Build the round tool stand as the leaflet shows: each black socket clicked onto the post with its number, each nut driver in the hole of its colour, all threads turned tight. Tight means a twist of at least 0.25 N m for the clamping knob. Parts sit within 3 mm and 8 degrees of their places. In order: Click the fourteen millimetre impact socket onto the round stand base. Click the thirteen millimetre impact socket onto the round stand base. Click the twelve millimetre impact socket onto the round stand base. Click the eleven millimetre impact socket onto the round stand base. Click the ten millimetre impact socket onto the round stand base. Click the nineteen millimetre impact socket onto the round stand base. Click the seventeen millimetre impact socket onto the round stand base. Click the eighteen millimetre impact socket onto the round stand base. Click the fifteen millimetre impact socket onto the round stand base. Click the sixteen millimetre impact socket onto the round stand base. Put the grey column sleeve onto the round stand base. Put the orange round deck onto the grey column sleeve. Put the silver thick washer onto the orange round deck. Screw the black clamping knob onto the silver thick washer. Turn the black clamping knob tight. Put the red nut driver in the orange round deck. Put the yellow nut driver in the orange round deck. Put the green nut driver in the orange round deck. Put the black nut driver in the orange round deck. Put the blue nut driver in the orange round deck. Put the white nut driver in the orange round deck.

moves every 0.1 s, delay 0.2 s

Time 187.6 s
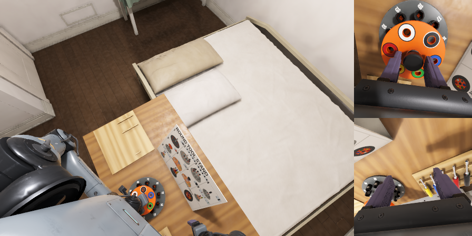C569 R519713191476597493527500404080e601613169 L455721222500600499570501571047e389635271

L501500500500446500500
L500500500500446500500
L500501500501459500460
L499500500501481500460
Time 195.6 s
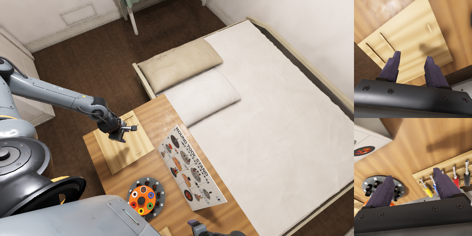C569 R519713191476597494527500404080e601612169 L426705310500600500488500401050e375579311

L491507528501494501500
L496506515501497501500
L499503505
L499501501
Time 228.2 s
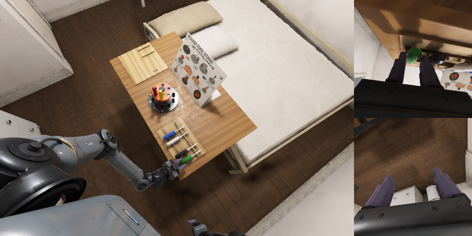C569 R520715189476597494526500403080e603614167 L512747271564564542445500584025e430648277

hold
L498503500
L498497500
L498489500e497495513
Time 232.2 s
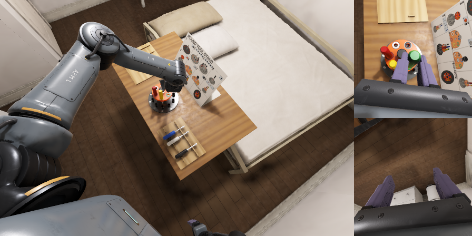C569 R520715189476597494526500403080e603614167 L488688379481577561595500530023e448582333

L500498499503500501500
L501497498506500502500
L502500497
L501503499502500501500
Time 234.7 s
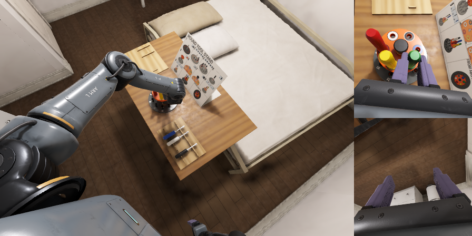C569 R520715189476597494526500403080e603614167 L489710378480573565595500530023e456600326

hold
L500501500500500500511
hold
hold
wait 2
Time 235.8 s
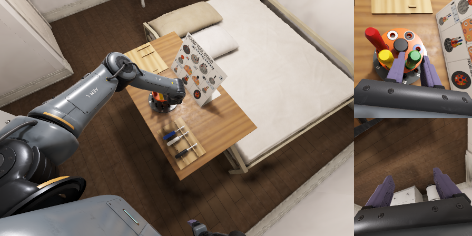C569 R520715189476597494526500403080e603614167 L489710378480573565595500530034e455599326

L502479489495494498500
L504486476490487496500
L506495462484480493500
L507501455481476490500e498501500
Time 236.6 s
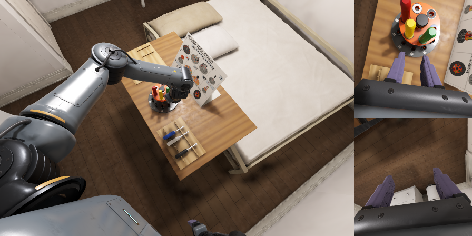C569 R520715189476597494526500403080e603614167 L493701354476593528575499566034e448595329

L509509451487474481500
L509510452489475480500
L510511453491475479500
L510511454493476478500
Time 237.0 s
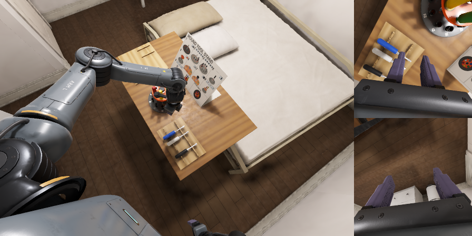C569 R520715189476597494526500403080e603614167 L496704333497600503544499590034e432600328

L509512456495477478500
L508512459497478480500
L508512463498480481500
L508512467500482482500e476515482
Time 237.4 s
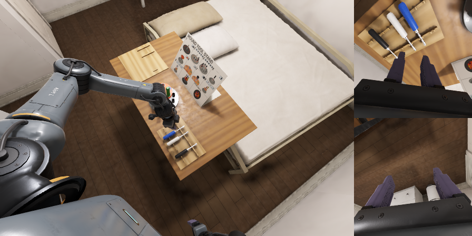C569 R520715189476597494526500403080e603614167 L500709314528596498510499600034e413607322

L506513469501483484500
L505513472502484486500
L504514473503485487500
L504516475504485488500
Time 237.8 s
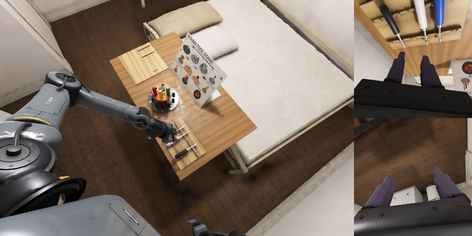C569 R520715189476597494526500403080e603614167 L503714300550586509483500599034e406615314

L504518475504486488500
L504521476505486488500
L503526475506486489500
L502531477506488490500
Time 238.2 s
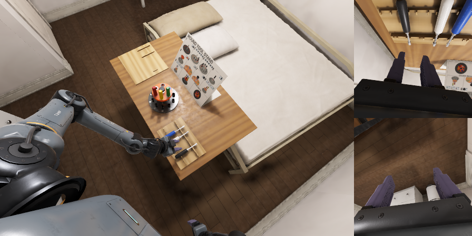C569 R520715189476597494526500403080e603614167 L506721289561576524462500593034e407628302

L501532482505490492500e522532462
L500527490503494495500
L500519495502497498500
L499510499
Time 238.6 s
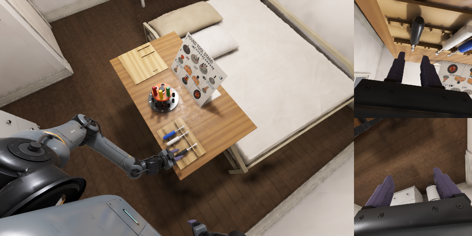C569 R520715189476597494526500403080e603614167 L507734281565565540448500585034e415642287

L500504499
L500501500
hold
L499501500
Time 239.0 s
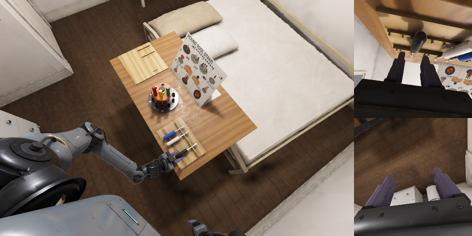C569 R520715189476597494526500403080e603614167 L507738280565564542446500584034e417643284

L496510501
L494519502499501501500
L495523502
L499522502499500500466
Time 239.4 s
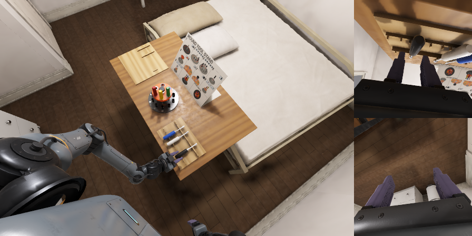C569 R520715189476597494526500403080e603614167 L505742281565565541447500585034e417644283

L501514499
L500504499500500500500
hold
L499500501
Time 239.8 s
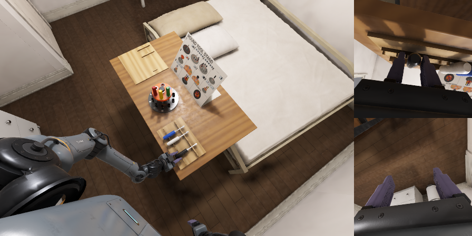C569 R520715189476597494526500403080e603614167 L505748281565565540447500585024e420646280

hold
L500499500
L500492500
L500484500e494494511
L501476502e491490516
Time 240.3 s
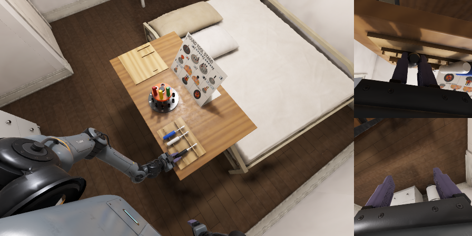C569 R520715189476597494526500403080e603614167 L505747281565565540447500585023e419645281

L502469504500501501500e487487520
L506462508499503502500e485482528
L511458515498506504500
L515459523496509506500
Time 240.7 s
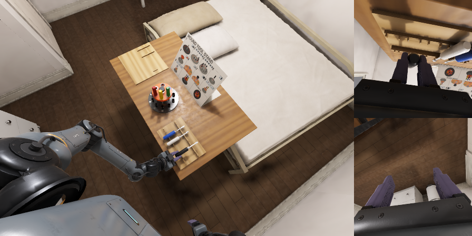C569 R520715189476597494526500403080e603614167 L506734282564566538449500586023e414640290

L516462527496510507500
L515468528496511508500
L514474527496511508500e501470531
L512478528496511508500
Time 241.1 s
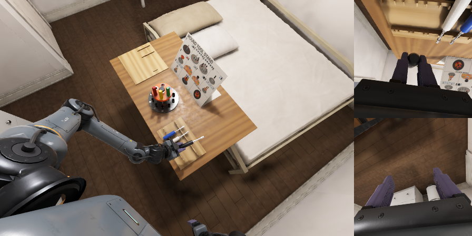C569 R520715189476597494526500403080e603614166 L512717293561575526462500592023e409626306

L511480528497511509500
L509481529497512511500
L509482532497513511500
L508482536498514513500
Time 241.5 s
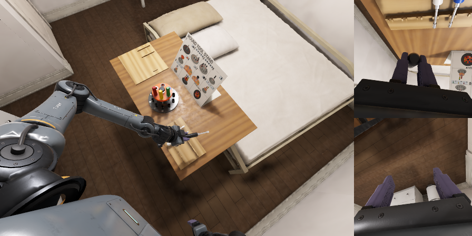C569 R520715189476597494526500403080e603614167 L517708305554584512478500598023e413616316

L507482538498516514500e533478521
L505481543499518516500
L502481547500519518500
L499482549502520519500
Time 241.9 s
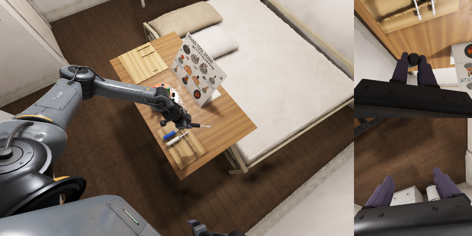C569 R520715189476597494526500403080e603614167 L520700322537593500503499600023e425606325

L496483550503521519500
L491484551505522519500
L488485550507522519500
L484486550509522518500
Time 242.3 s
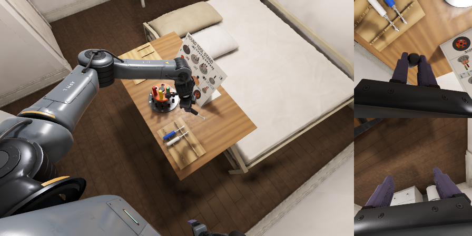C569 R520715189476597494526500403080e603614167 L518693343509600497534500594023e446596329

L480487550510523518500
L475489549512523517500
L472490549513523515500
L467491548514522514500e498487504
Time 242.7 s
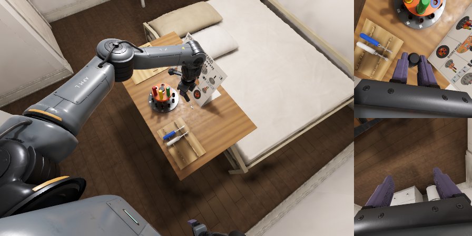C569 R521715189476597494526500403080e603614167 L509687365484598513564500576023e460589328

L463493547516522513500e485488507
L460495545517522511500e472489510
L458497541516521509500
L459499535514518507500
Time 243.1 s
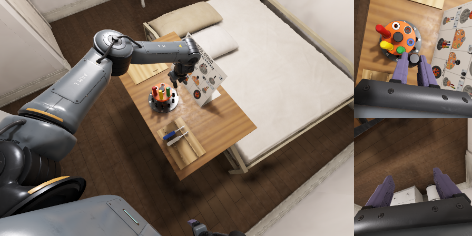C569 R520715189476597494526500403080e603615167 L494684385476587542586500551023e454584331

L465502527511514505500
L477508516507509503500
L489511507504504501500
L497508502
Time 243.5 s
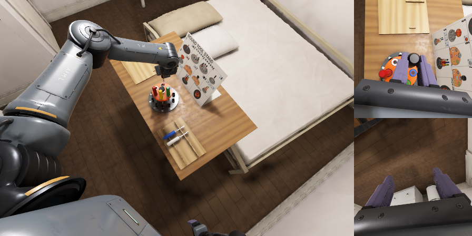C569 R520714189476597494526500403080e603614167 L479684397480577560595501531023e441581333

hold
hold
hold
L501502500
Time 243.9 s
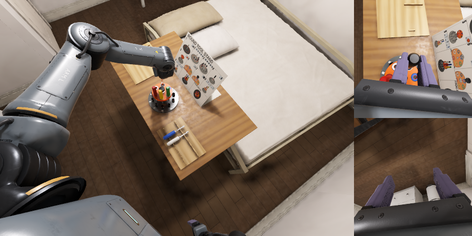C569 R520714189476597494526500403080e603614167 L478686398480576562595500530023e441582333

L501505501499500500500
L500507501
L500509500
L500513499
L500518500
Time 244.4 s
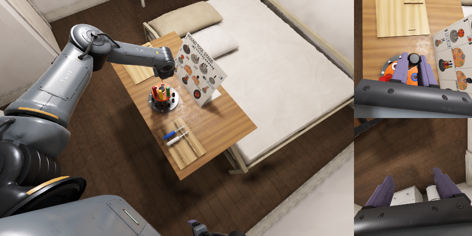C569 R520714189476597494526500403080e603614167 L478689398480577561595500530023e442584333

L500524500
L500528500
L500527500
L500522500e512515493
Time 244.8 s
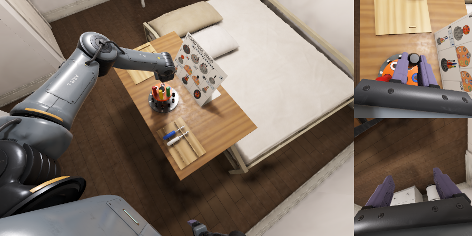C569 R520714189476597494526500403080e603614167 L479698398480577561595501530023e446592331

L500516500
L500511500
L500509500
L500507500
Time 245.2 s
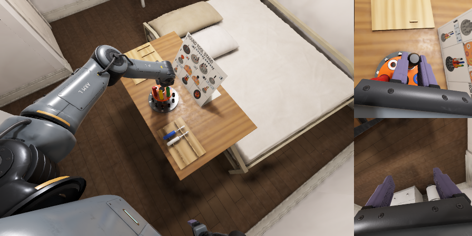C569 R521715189476597494526500403080e603614167 L478707398480577561595501530023e450598328

L501504500
L501502500
hold
hold
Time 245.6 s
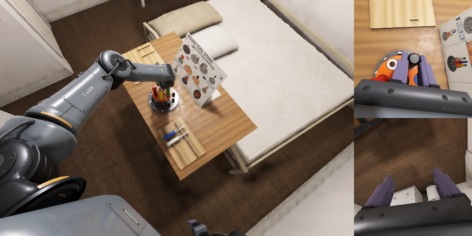C569 R520715189476597494526500403080e603614167 L479710398480577561595500530023e451600327

L500501499500501499511
hold
L500501500500500500500
hold
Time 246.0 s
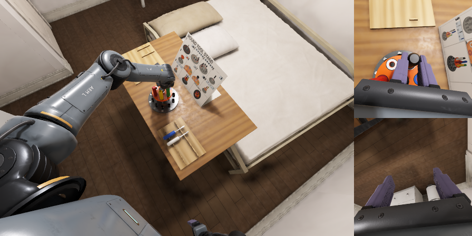C569 R520715189476597494526500403080e603614167 L478710398481577561596500530023e451599327

hold
hold
L500498500
L500491500
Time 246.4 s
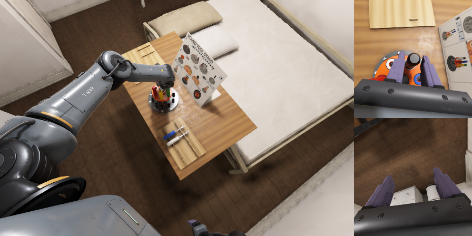C569 R520715189476597494526500403080e603614167 L478710398481577561595500530034e451600327

L500483500
L500476498498498499500
L500473493496495499500
L500478481491488496500
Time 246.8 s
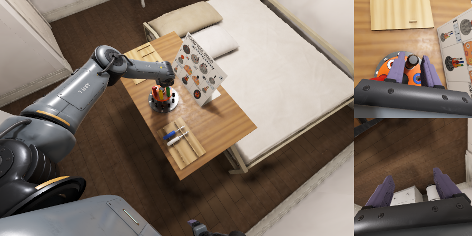C569 R520715189476597494526500403080e603614167 L479704397481577560595500531034e448594330

L502485467485481493500
L502492458482476490500
L503497455481474487500e490496502
L502501453481473485500
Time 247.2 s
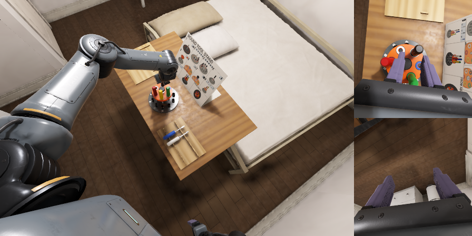C569 R521715189476597494526500403080e603614167 L479696385477589539584499554034e443589332

L503503453482472483500
L503507452484472481500
L504509453486472480500
L504510454489473479500
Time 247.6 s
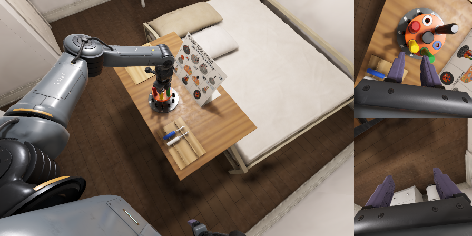C569 R520715189476597494526500403080e603614167 L481698365492599507555498583034e431590332

L505511455491473478500
L504514457493474478500
L504515460496476478500
L504515462498477479500
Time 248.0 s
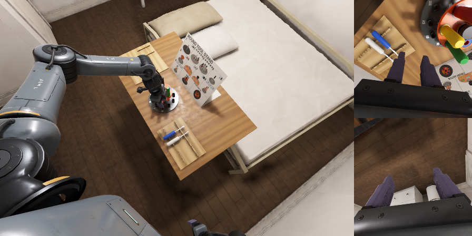C569 R520715189476597494526500403080e603614167 L483703345523597497518499598034e408594326

L503516465500478480500
L504517468501480482500
L503519470502481483500e486515485
L502521472504482484500
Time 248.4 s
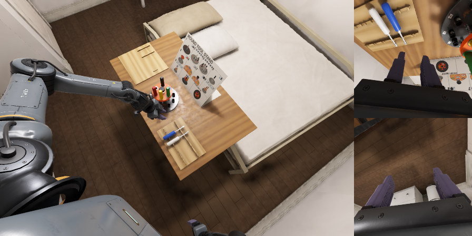C569 R520715189476597494526500403080e603614167 L484709330549587508486500599034e394599317

L501524473504483485500
L501529474505484486500
L501534476506484488500
L500539479505487490500
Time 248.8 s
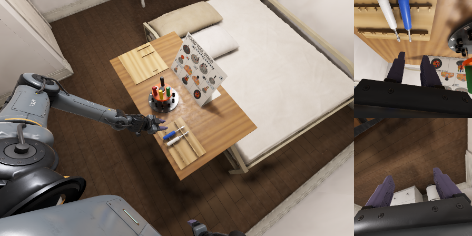C569 R520715189476597494526500403080e603614167 L486719319562573526461500592034e393610310

L499540484504491493500
L499532491503494496500
L499523495502497498500
L499512499
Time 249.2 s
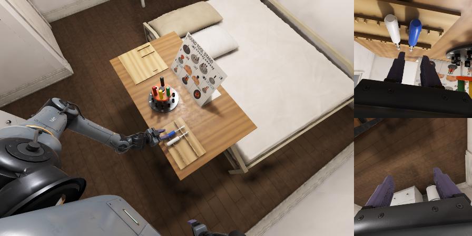C569 R520715189476597494526500403080e603614167 L486735312565565540448500585034e400628298

hold
hold
hold
L501511499
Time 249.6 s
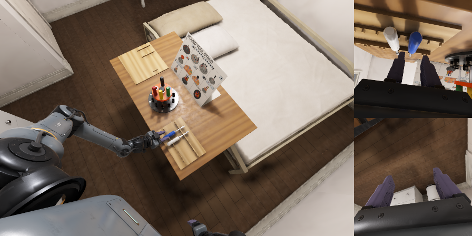C569 R520715189476597494526500403080e603614167 L485738312565564541447500585034e402630296

L501521499e515512493
L501524498
L501521500500500501466
L499514499
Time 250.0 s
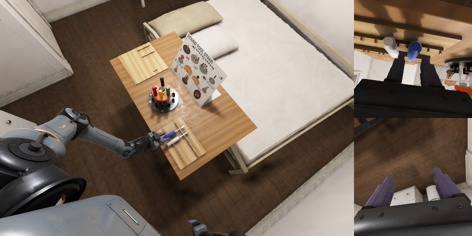C569 R521715189476597494526500403080e603614167 L486745312566564541447500585034e407634294

hold
hold
hold
hold
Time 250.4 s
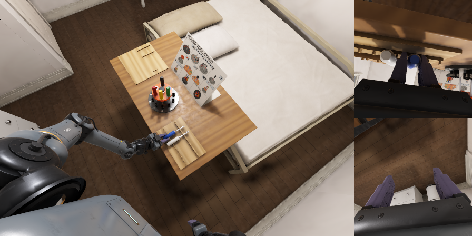C569 R520715189476597494526500403080e603614167 L486749311565564541447499585023e408637292

L501498500
L500492500
L500485501
L501476501
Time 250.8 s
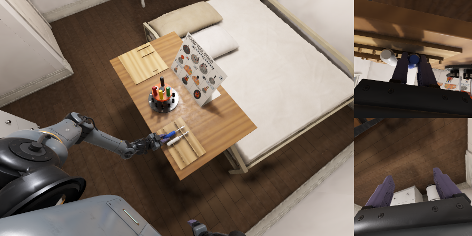C569 R521715189476597494526500403080e603614167 L486747311565565541447499585023e407636293

L502470501499501500500
L506463503499503501500
L511457507498505503500e485469526
L518454511497509505500e489463531
